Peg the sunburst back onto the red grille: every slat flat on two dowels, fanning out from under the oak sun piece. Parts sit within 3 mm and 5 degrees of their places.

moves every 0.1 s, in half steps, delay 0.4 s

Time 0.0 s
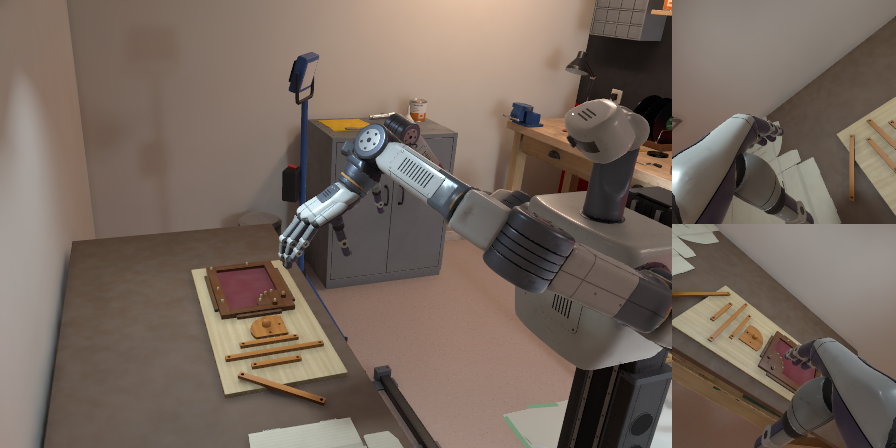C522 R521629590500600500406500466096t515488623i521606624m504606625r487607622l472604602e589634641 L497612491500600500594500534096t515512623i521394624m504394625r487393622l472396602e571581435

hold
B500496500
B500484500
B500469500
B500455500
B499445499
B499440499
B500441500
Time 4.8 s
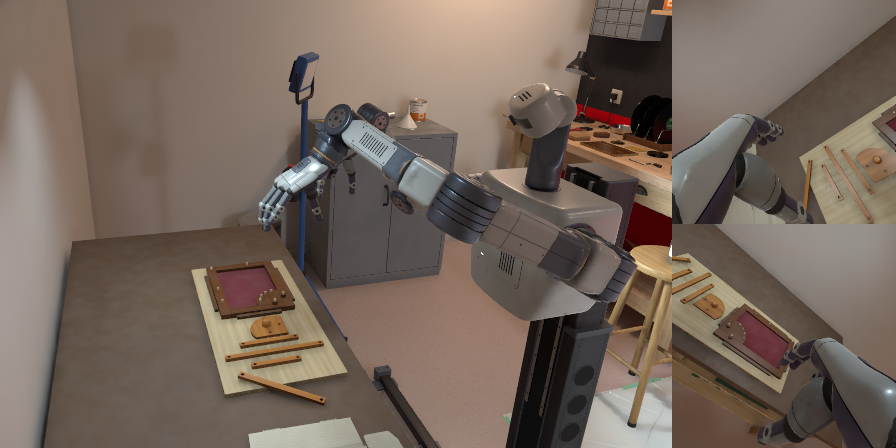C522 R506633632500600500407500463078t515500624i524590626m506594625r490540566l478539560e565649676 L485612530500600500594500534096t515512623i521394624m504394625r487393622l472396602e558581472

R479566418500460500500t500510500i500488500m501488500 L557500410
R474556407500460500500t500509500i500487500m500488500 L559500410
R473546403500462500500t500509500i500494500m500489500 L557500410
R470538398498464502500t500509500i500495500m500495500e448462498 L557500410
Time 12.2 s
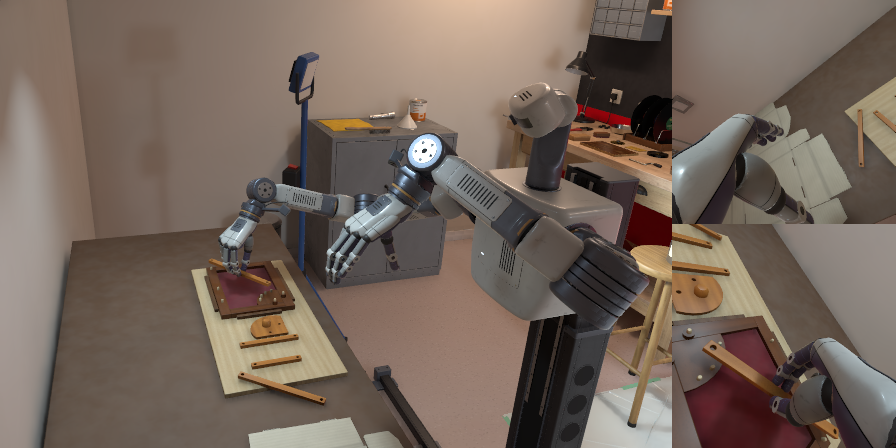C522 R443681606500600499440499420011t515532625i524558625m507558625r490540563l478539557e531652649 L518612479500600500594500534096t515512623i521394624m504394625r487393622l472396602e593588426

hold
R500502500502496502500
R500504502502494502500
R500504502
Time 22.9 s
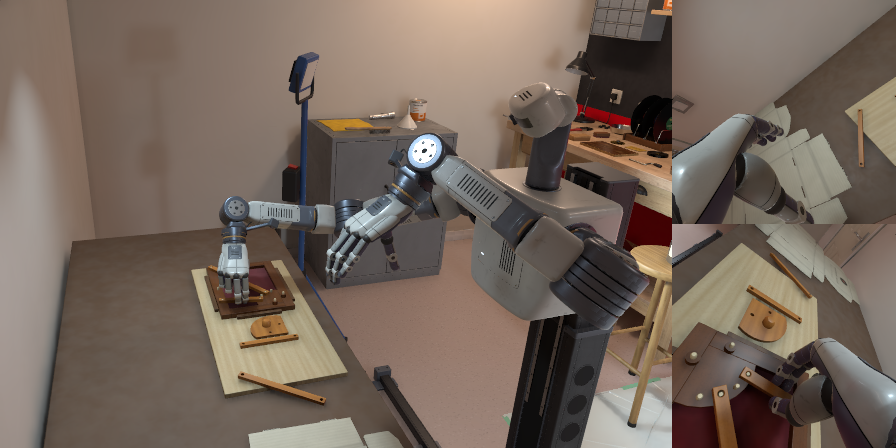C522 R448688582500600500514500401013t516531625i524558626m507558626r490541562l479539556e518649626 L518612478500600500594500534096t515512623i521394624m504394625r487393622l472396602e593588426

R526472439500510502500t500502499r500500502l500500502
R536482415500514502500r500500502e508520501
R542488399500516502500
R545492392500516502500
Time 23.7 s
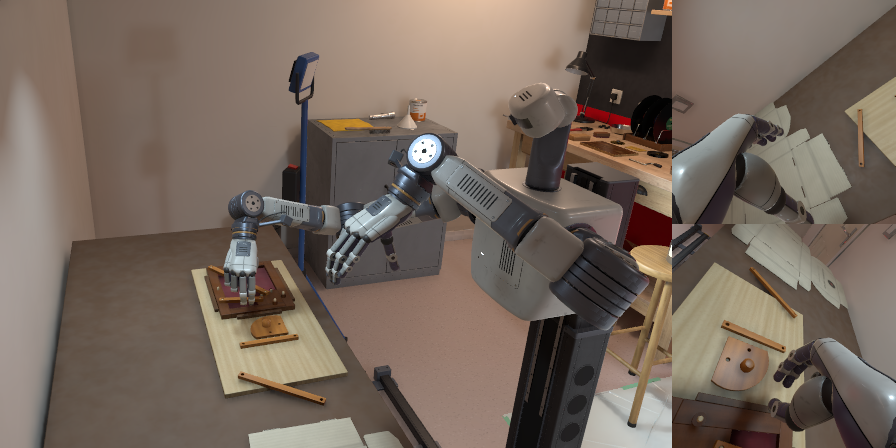C522 R457677560498600500502500400021t516529624i524564625m507565626r490541566l478539559e519653625 L518612479500600500594500534096t515512623i521394624m504394625r487393622l472396602e593588426

R545500392499518504500
R545500392499516504500
R545500392499516504500
R545502392499516504500
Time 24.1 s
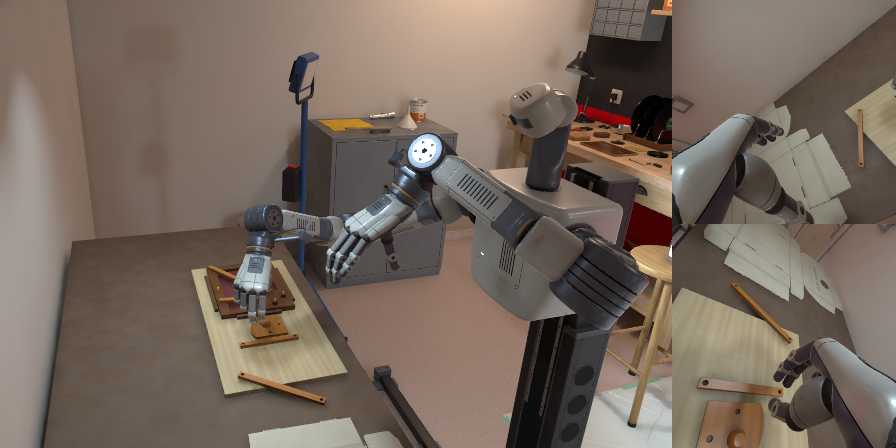C522 R466677537496600501490501400021t516529624i524564625m507565626r490541566l478539559e519657617 L518612479500600500594500534096t515512623i521394624m504394625r487393622l472396602e593588426

R545506394499516504500
R539508409500514502500
R529510430500512502500
R517516458
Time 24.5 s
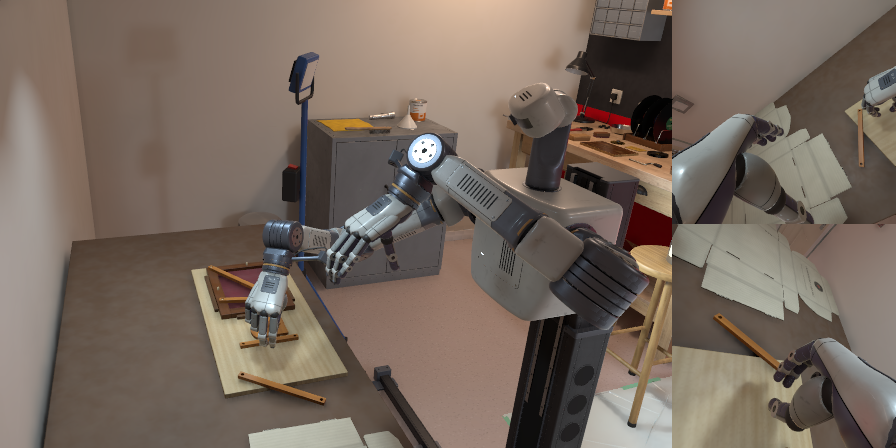C522 R475677515493600502479500402021t516529624i524564625m507565626r490541566l478539559e519659604 L518612478500600500594500534096t515512623i521394624m504394625r487393622l472396602e593588426

R509522479
hold
hold
R500500500
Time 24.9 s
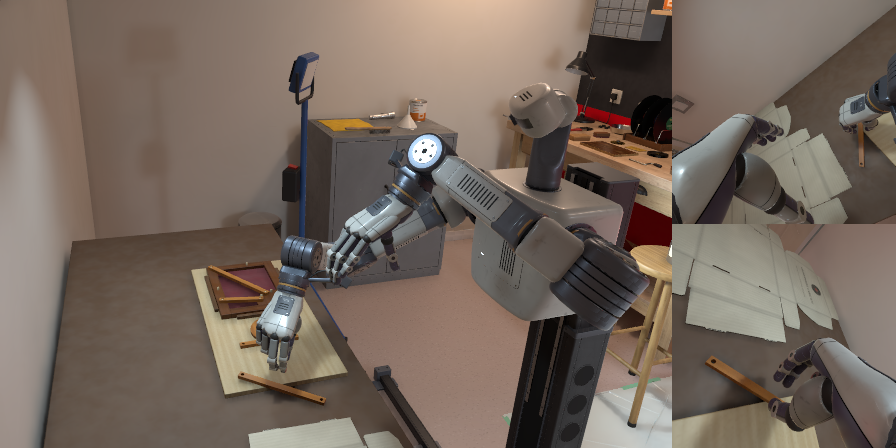C522 R482679500492600502471500404021t516529624i524564625m507565626r490541566l478539559e520661593 L518612478500600500594500534096t515512623i521394624m504394625r487393622l472396602e593588426

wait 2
R498512500504502499500
R498524498511502498500
R501536496514502498500
R500542498514502498500
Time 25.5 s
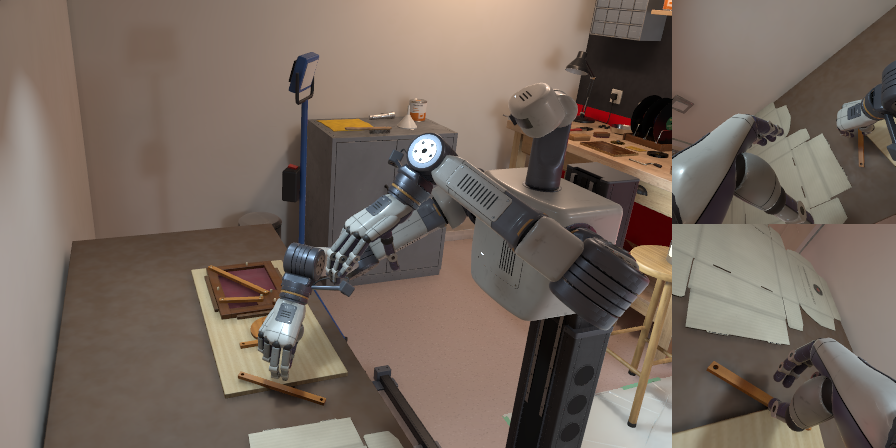C522 R482681499492600502471500404021t516529624i524564625m507565626r490541566l478539559e521662592 L518612478500600500594500534096t515512623i521394624m504394625r487393622l472396602e593588426

R500538500
R500528500
R500518500
R500512500
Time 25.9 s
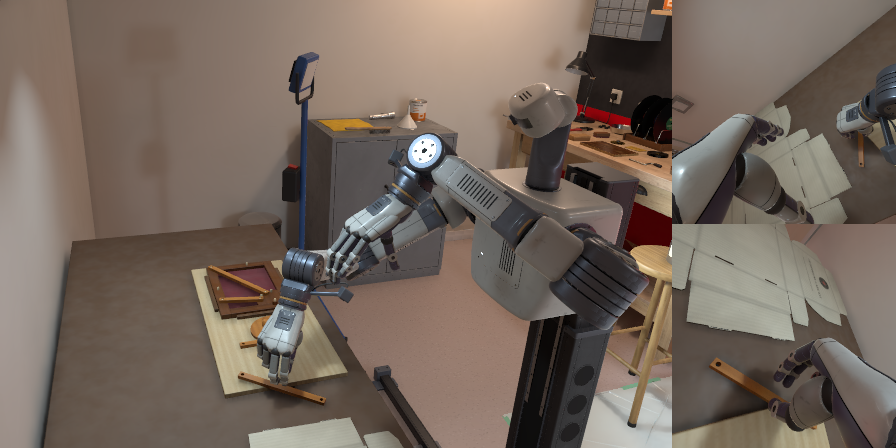C522 R482687499493599510470507405021t516529624i524564625m507565626r490541566l478539559e521661590 L518612478500600500594500534096t515512623i521394624m504394625r487393622l472396602e593588426

hold
Rt499500500
hold
hold
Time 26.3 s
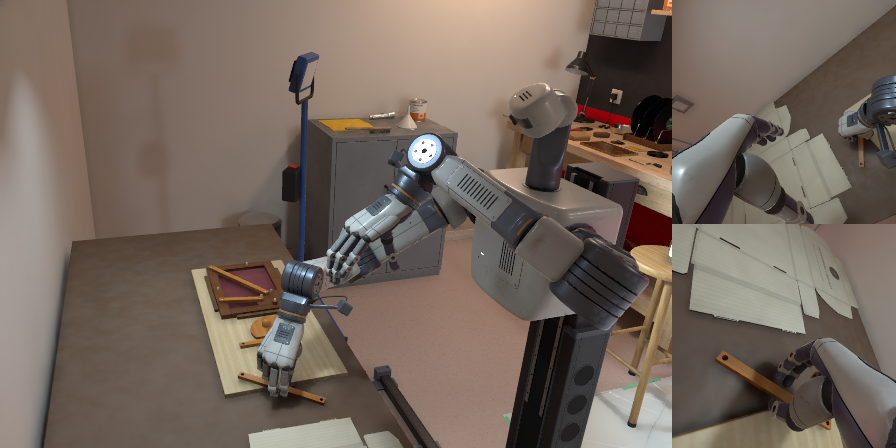C522 R482692499494599512469509405021t516529624i524564625m507565626r490541566l478539559e522663589 L518612479500600500594500534096t515512623i521394624m504394625r487393622l472396602e593588426

Rt500504500i500495500m499494500
hold
Rt500505500i500495500m500494500
Rt500505500i500494500m500494499
Rt500499500i500495500m500499499
R500500500t500501500i499498500m500498499
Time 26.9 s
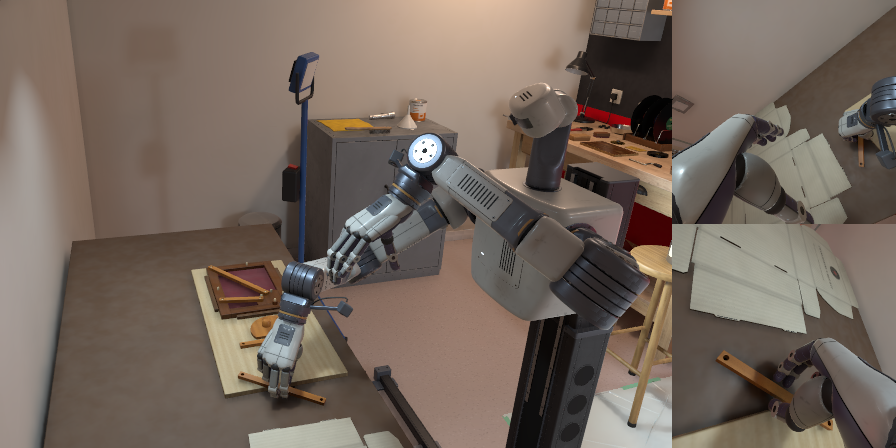C522 R482692499494599512469509405018t515529624i524562626m506562626r490541566l478539559e522663589 L518612479500600500594500534096t515512623i521394624m504394625r487393622l472396602e593588426

Rt500504499i499499499m500498499r500500499
Rr500500498l501500499
R500496500m500497499l501500498
R500490500r500500498
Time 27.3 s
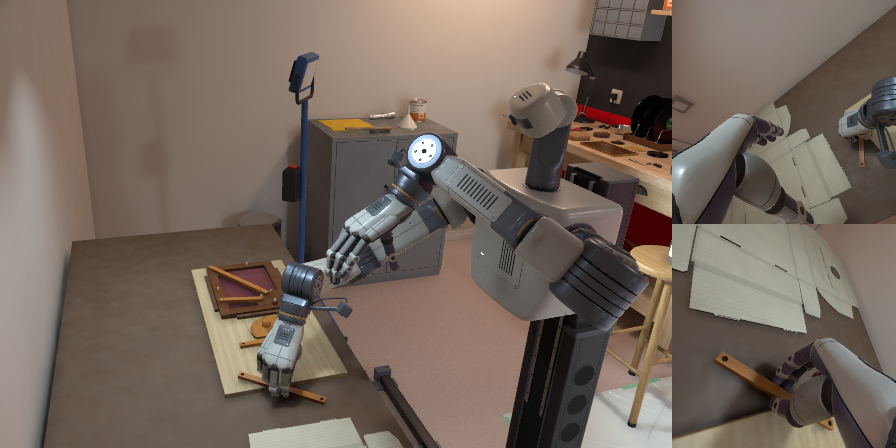C522 R482693499494599512469509405012t515531625i524557626m506559626r490541566l478539559e522663589 L518612478500600500594500534096t515512623i521394624m504394625r487393622l472396602e593588426

R500476500
R500464502500502500500
R495456517500504500500
R490458539500508498500
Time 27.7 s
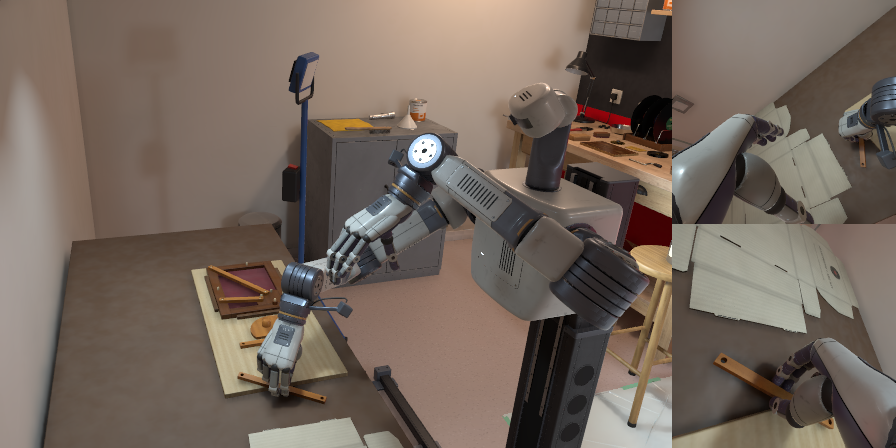C522 R482692499494599512469509405011t515532625i524558625m507558626r490541564l479539558e522663589 L518612478500600500594500534096t515512623i521394624m504394625r487393622l472396602e593588426

R483464566498512500500
R480474590498516500500
R478484604496518499500
R475488609496520497500
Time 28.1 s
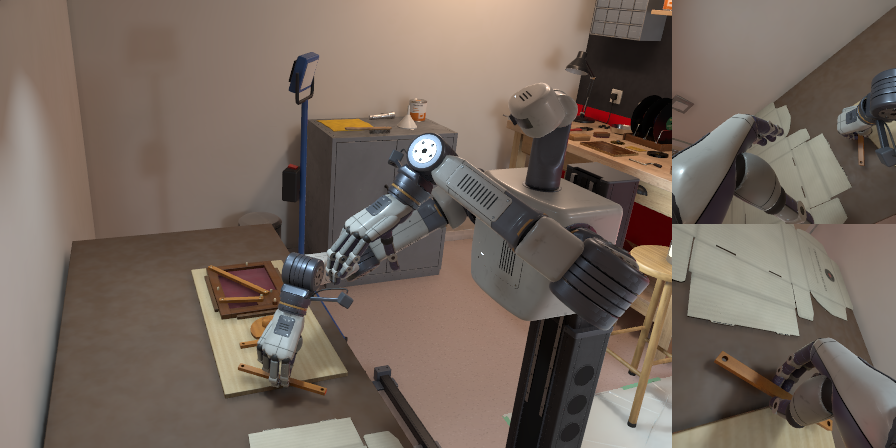C522 R482685501494599512468509406011t515532625i524558625m507558625r490541563l479539557e520660591 L518612478500600500594500534096t515512623i521394624m504394625r487393622l472396602e593588426

R475492609496520499500
R475494607498520500500e512498589
R475496609498522500500
R475496607496520499500
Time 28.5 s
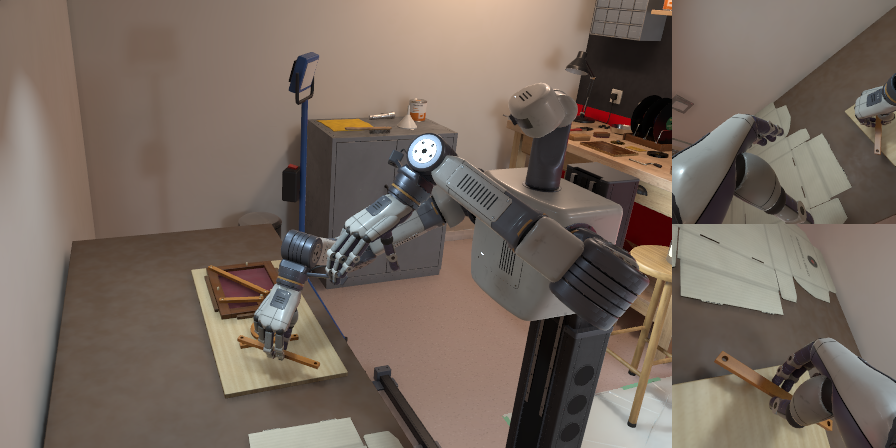C522 R477680520495599510457507410011t515532625i524558625m507558625r490541563l479539557e521662608 L518612478500600500594500534096t515512623i521394624m504394625r487393622l472396602e593588426

R477498608496520499500
R475498607496520499500
R475500607498520500500
R475500607498520498500
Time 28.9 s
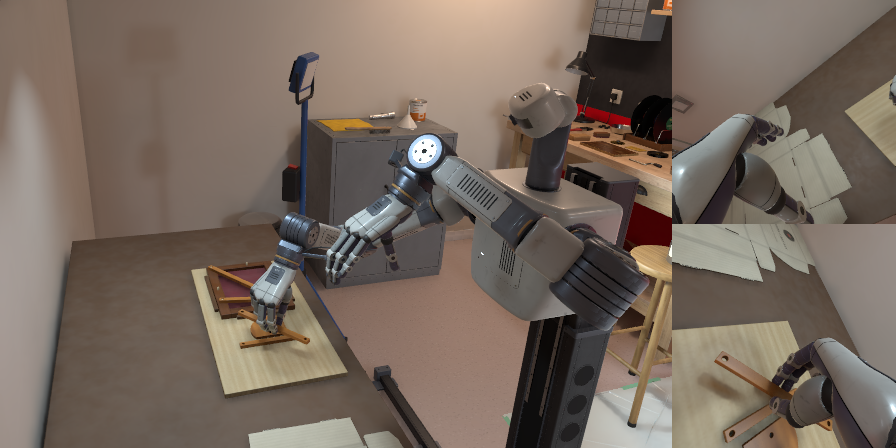C522 R472679542497600508444505417011t515532625i524558625m507558625r490541563l479539557e524662626 L518612478500600500594500534096t515512623i521394624m504394625r487393622l472396602e593588426

R475500607496520497500
R475500609496520499500
R475502609498520500500
R477502608498520500500
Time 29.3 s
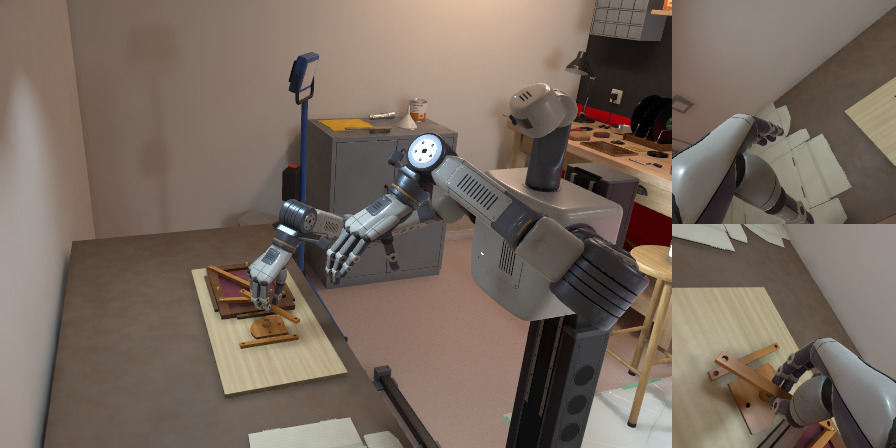C522 R468679563498600506433503426011t515532625i524558625m507558625r490541563l479539557e530660641 L518612478500600500594500534096t515512623i521394624m504394625r487393622l472396602e593588426

R475502607496522499500
R475504605496520501500
R476506601498518502500
R480508588498516500500
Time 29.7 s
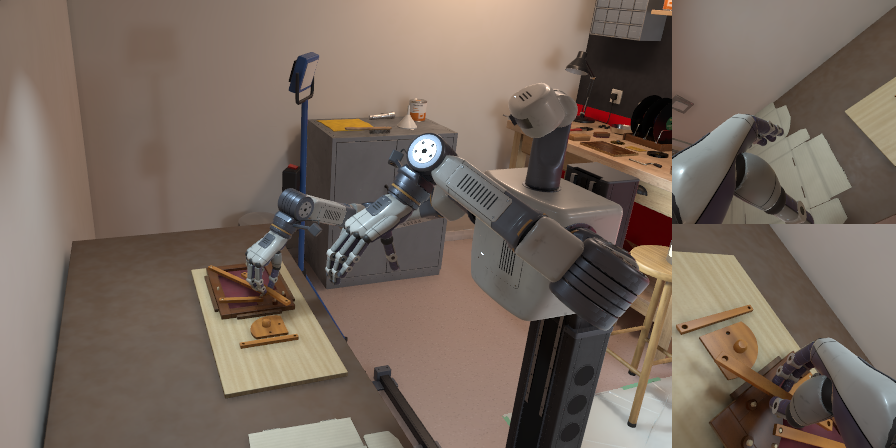C522 R463679583499600504424502434011t515532625i524558625m507558625r490541563l479539557e536658651 L518612479500600500594500534096t515512623i521394624m504394625r487393622l472396602e593588426

R486512565498514500500
R491518541
R495522521500504500500
R499520508
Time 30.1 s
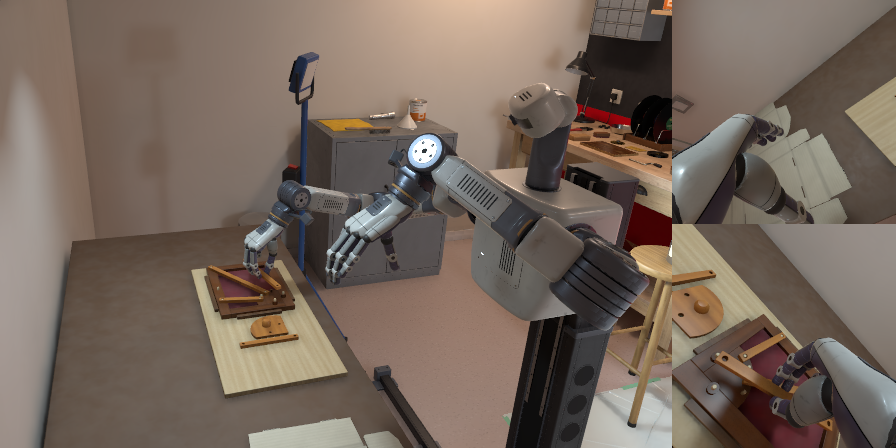C522 R458679604499600501416500446011t515532625i524558625m507558625r490541563l479539557e544653662 L518612478500600500594500534096t515512623i521394624m504394625r487393622l472396602e593588426

R500514500
hold
R500502500
hold
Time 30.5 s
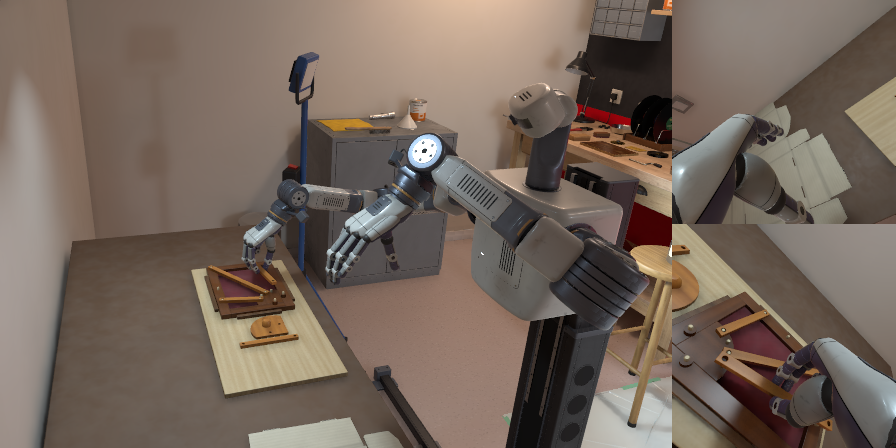C522 R456683614500600500413500452011t515532625i524558625m507558625r490541563l479539557e547652665 L518612478500600500594500534096t515512623i521394624m504394625r487393622l472396602e593588426

hold
R498502500500502500500
R496504499
R496504499
R498504500
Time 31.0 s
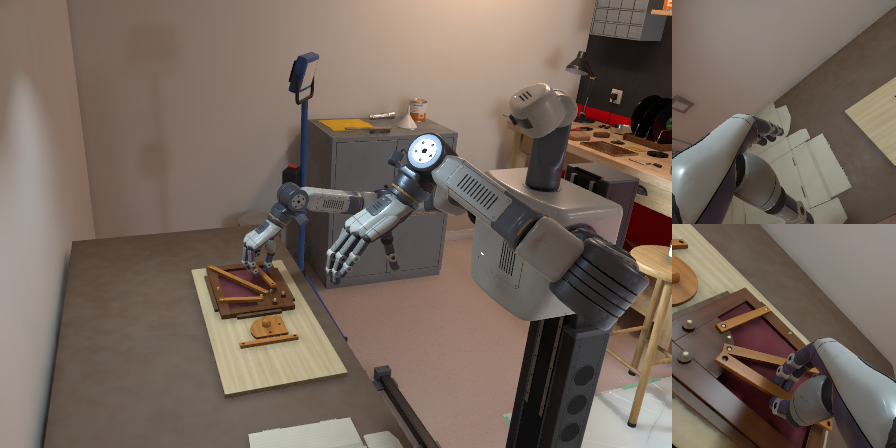C522 R456685614500600500412500452011t515532625i524558625m507558625r490541563l479539557e547652665 L518612478500600500594500534096t515512623i521394624m504394625r487393622l472396602e593588426

R500504500
R500506500
R500508500
R500508500
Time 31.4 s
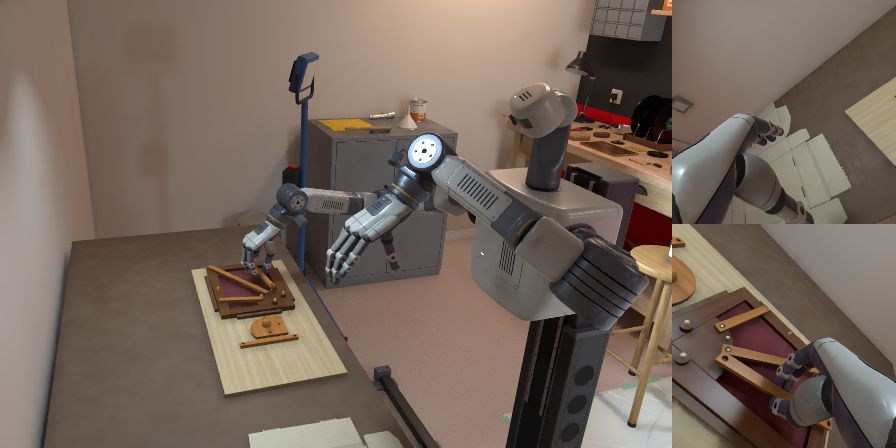C522 R455685614500600500412500452011t515532625i524558625m507558625r490541563l479539557e547653665 L518612478500600500594500534096t515512623i521394624m504394625r487393622l472396602e593588426

R500508500
R500508500
R500506500
hold
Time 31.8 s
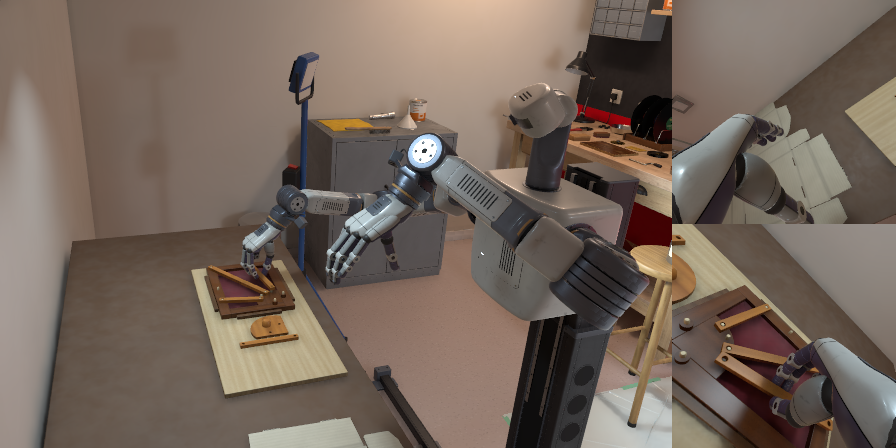C522 R455687614500600500412500452011t515532625i524558625m507558625r490541563l479539557e547653665 L518612478500600500594500534096t515512623i521394624m504394625r487393622l472396602e593588426

hold
R500502500m500499500l500500499
Rt500501500i500499500l500500499
R500494500t500499500i500501500m500501500l500500501
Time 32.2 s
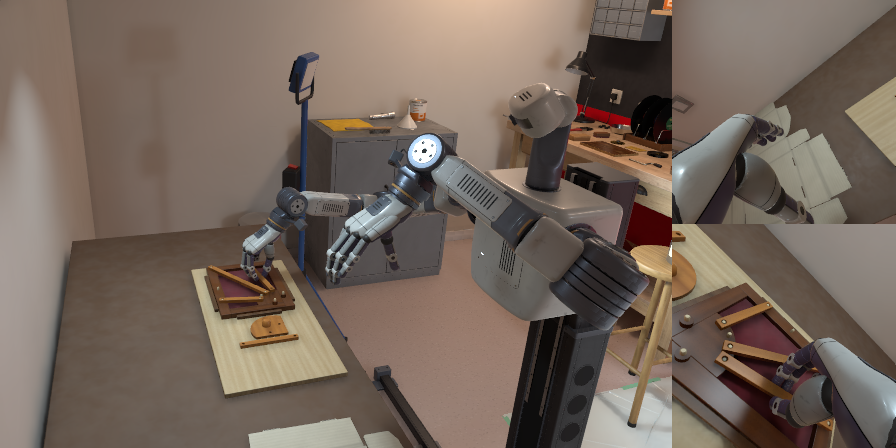C522 R455688614500600500412500452011t515532625i524558625m507558625r490541563l479539557e547653665 L518612478500600500594500534096t515512623i521394624m504394625r487393622l472396602e593588426

R500482500t500496500i500503500m500503500l500500501
R500468498t500495500i500505500m500505500
R501460492500496500500i500505500m500505500
R505462479500488500500t500500499r500500502l500500501
R508470461500478500500t500502500
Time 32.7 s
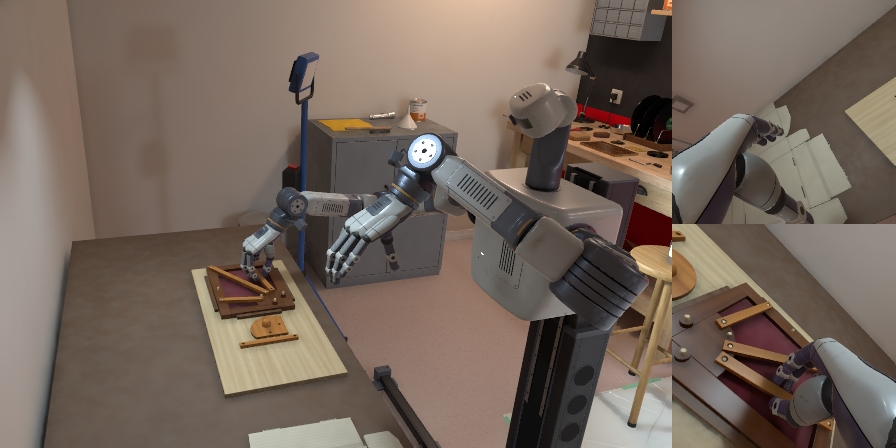C522 R455687614500600500412500452014t515530625i524559626m507559626r490541563l479539557e547653665 L518612478500600500594500534096t515512623i521394624m504394625r487393622l472396602e593588426

R511482443500470500500r500500502l500500502
R512488435500464500500t500501500
R515492431500462500500r500500501
R515494431500462500500
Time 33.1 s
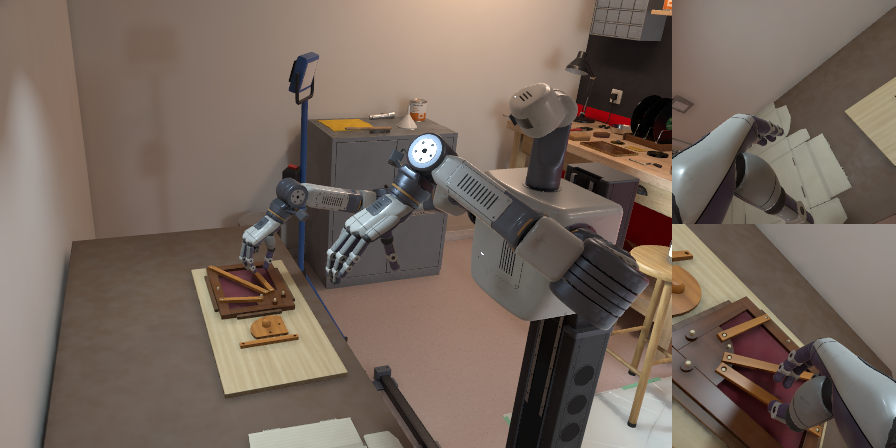C522 R456680611500600500415500448021t515528624i524564626m507564626r490541564l478539558e546652664 L518612478500600500594500534096t515512623i521394624m504394625r487393622l472396602e593588426

R515496431500462500500
R515498431500462500500
R513498431498462500500
R513498431500462498500
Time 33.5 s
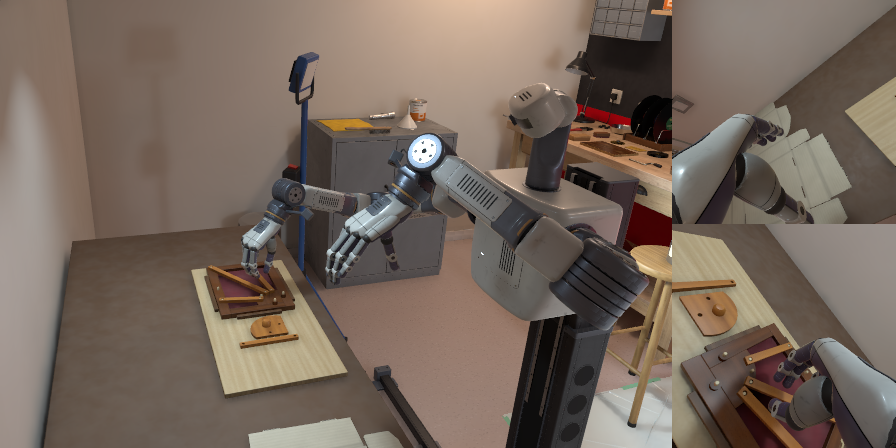C522 R459677596499600500433500426020t515529624i524564626m507564626r490541566l478539560e539654658 L518612478500600500594500534096t515512623i521394624m504394625r487393622l472396602e593588426

R515498431500462498500
R515498433500464500500
R515500433498464500500
R515500431498462500500
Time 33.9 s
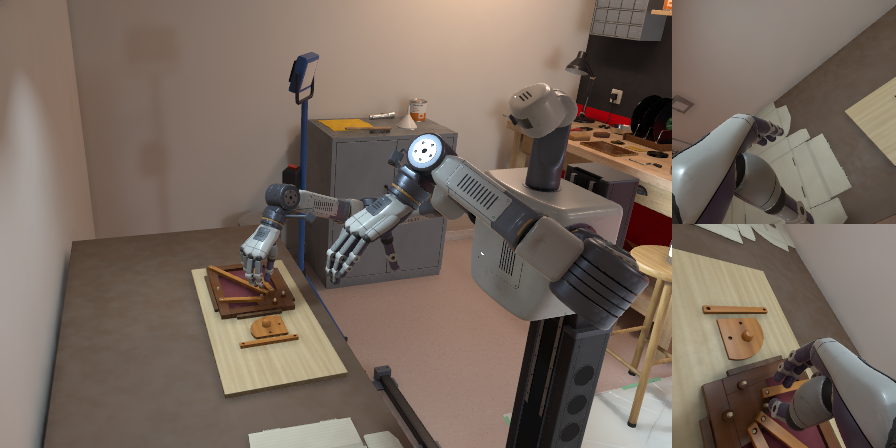C522 R462677582500600500455500411020t515529624i524564626m507564626r490541566l478539560e533656649 L518612478500600500594500534096t515512623i521394624m504394625r487393622l472396602e593588426

R515502431500462500500
R513502431500462500500
R513500433500464500500
R515500431500462500500
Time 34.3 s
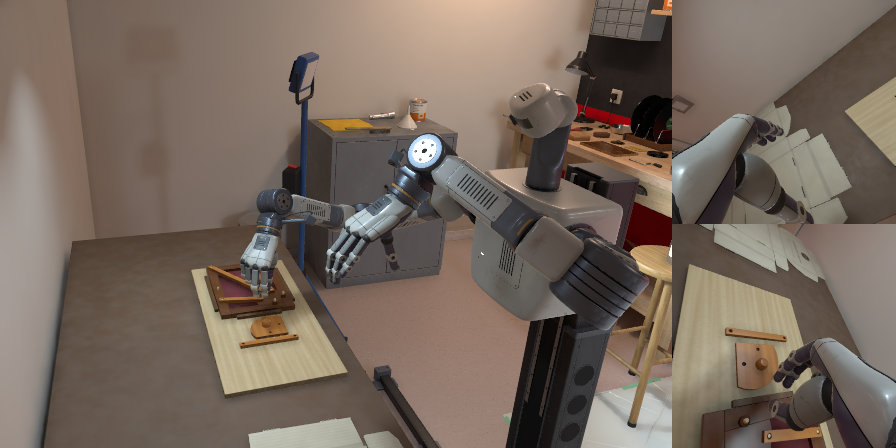C522 R465677569500600500480500402020t515529624i524564626m507564626r490541566l478539560e527657639 L518612479500600500594500534096t515512623i521394624m504394625r487393622l472396602e593588426

R515502431500462500500
R515504433500464500500
R511506441500468500500
R509508455500476500500
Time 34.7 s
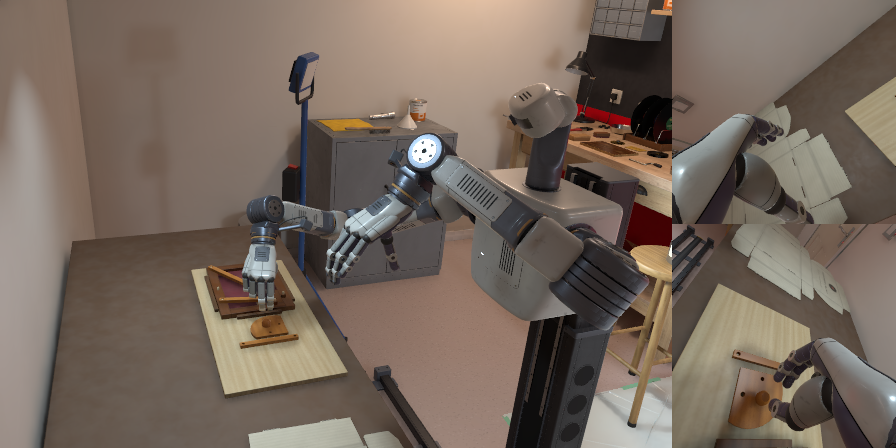C522 R468677555500600500507500400020t515529624i524564626m507564626r490541566l478539560e521656627 L518612478500600500594500534096t515512623i521394624m504394625r487393622l472396602e593588426

R506516473500484500500
R504518486
R501514496
hold
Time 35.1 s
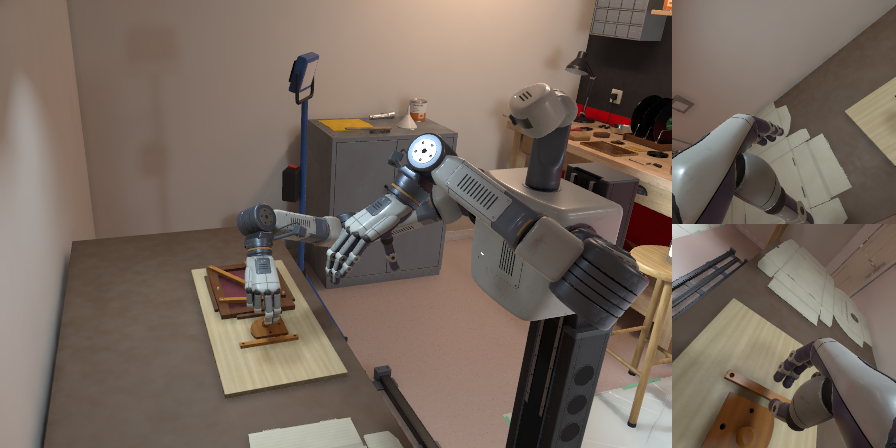C522 R470678543500600500529500404020t515529624i524564626m507564626r490541566l478539560e518655615 L518612478500600500594500534096t515512623i521394624m504394625r487393622l472396602e593588426

hold
hold
R485506496500498500500
R467514493
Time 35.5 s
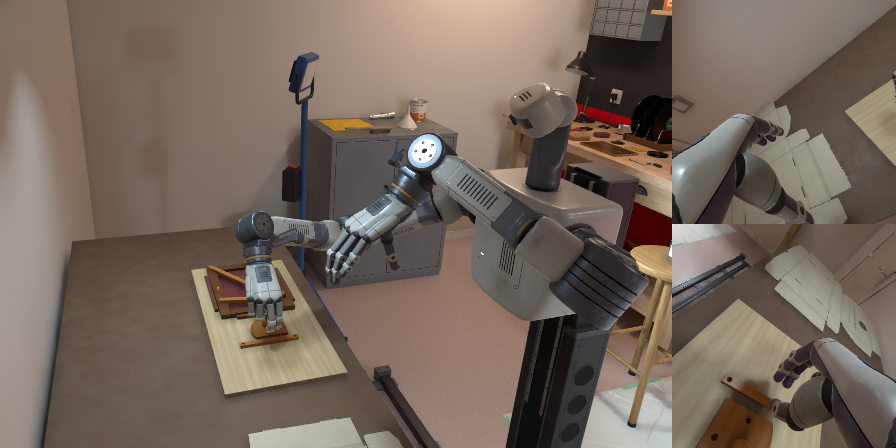C522 R471681541500600500532500405020t515529624i524564626m507564626r490541566l478539560e518656614 L518612479500600500594500534096t515512623i521394624m504394625r487393622l472396602e593588426

R454526487
R451534488
R467536491
R486532496
R498526500
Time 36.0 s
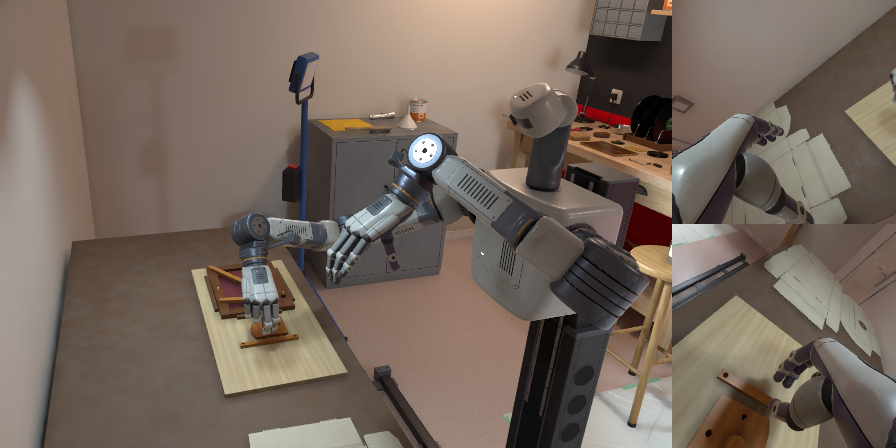C522 R467683540500600500533500406020t515529624i524564626m507564626r490541566l478539560e516654609 L518612479500600500594500534096t515512623i521394624m504394625r487393622l472396602e593588426

R500516500
R501506494
R504502486
R507500483
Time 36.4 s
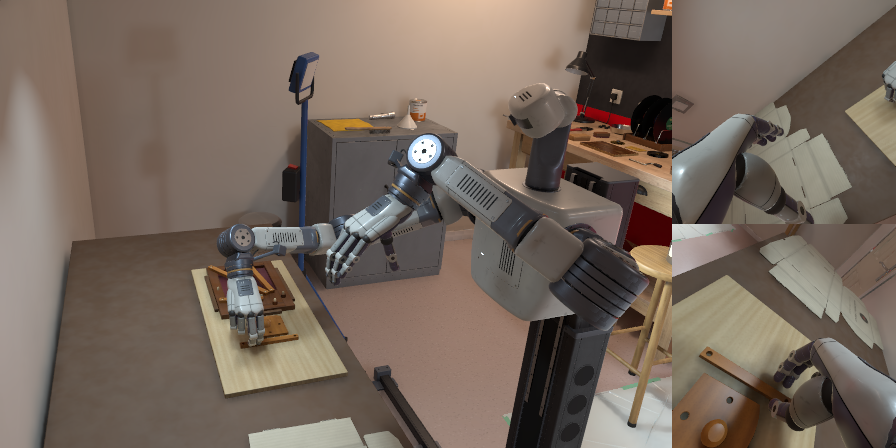C522 R461690538500600500533500406020t515529624i524564626m507564626r490541566l478539560e516653604 L518612478500600500594500534096t515512623i521394624m504394625r487393622l472396602e593588426

R506500485
R503496492
R500494500
R499484504500498500500
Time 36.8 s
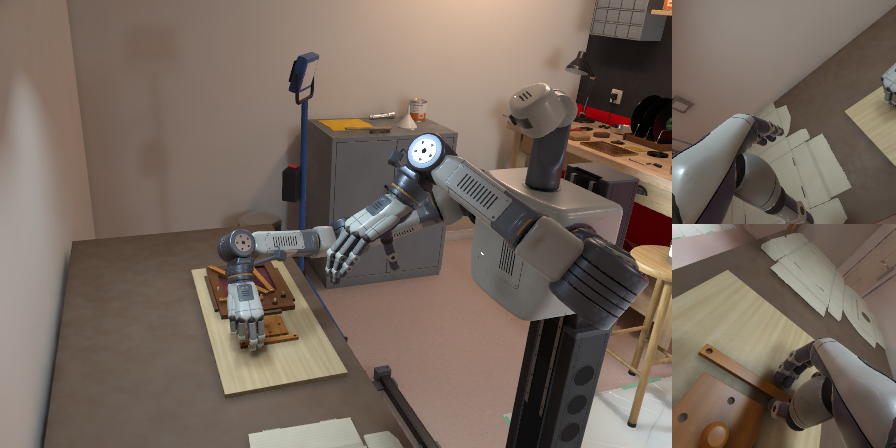C522 R461691537500600500533500406020t515529624i524564626m507564626r490541566l478539560e516654604 L518612478500600500594500534096t515512623i521394624m504394625r487393622l472396602e593588426

R503476505
R522466512500490500500
R543464521500482498500
R547466522500480498500
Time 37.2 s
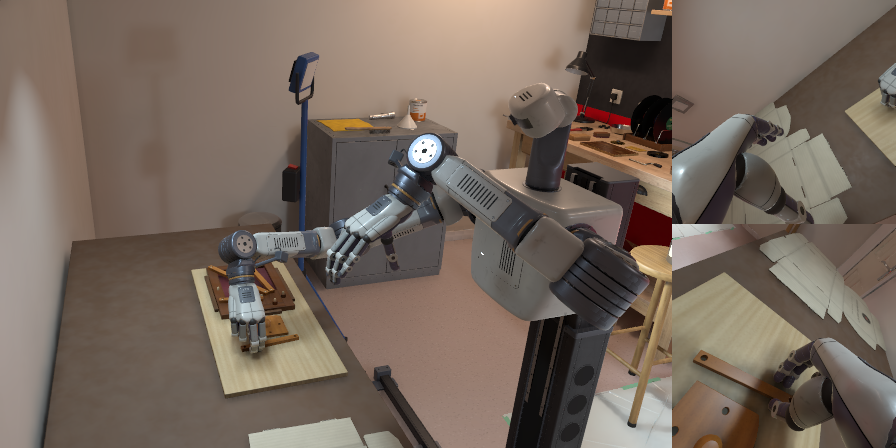C522 R462690535500600500533500406020t515529624i524564626m507564626r490541566l478539560e516653603 L518612478500600500594500534096t515512623i521394624m504394625r487393622l472396602e593588426

R536472516498484500500
R521484509
hold
hold
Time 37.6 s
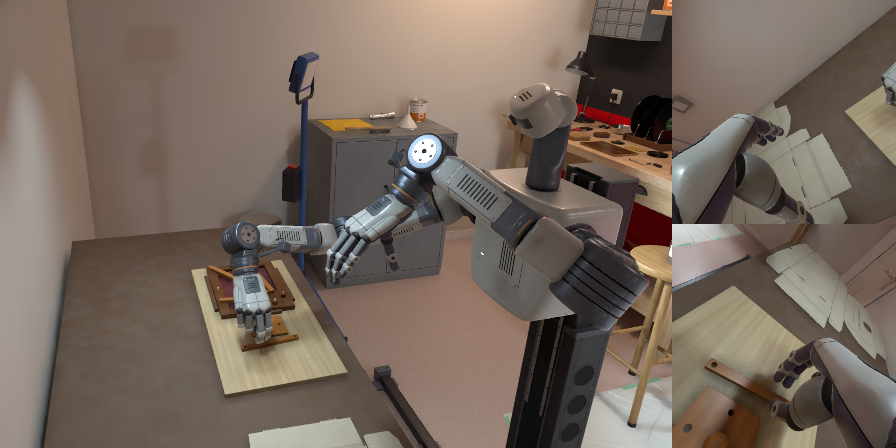C522 R468684538500600500541500409020t515529624i524564626m507564626r490541566l478539560e516654608 L518612478500600500594500534096t515512623i521394624m504394625r487393622l472396602e593588426

hold
R498512498500502498500
R498526498502504498500
R498540500502506500500e507512507
